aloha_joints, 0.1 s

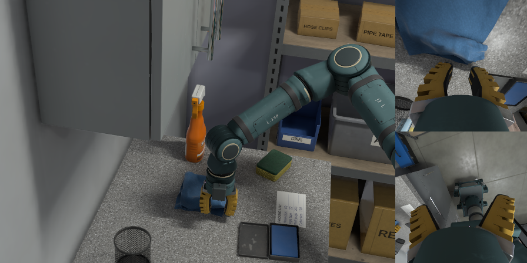R joints -43 37 -10 104 -14 52 44, 459 75 248, 0 0 -100, 0 -100 0, 87. L joints 24 67 -84 109 81 61 -119, 165 625 34, -5 -2 -100, 22 -98 0, 33. Torso joints 185. Camera -905 384 1058, 78 22 -59, 31 -95 5
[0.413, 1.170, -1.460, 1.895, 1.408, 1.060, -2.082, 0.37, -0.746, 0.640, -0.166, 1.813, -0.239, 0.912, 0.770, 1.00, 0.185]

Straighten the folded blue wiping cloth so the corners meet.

[0.424, 1.185, -1.433, 1.885, 1.426, 1.042, -2.079, 0.35, -0.746, 0.640, -0.166, 1.812, -0.239, 0.912, 0.770, 1.00, 0.185]
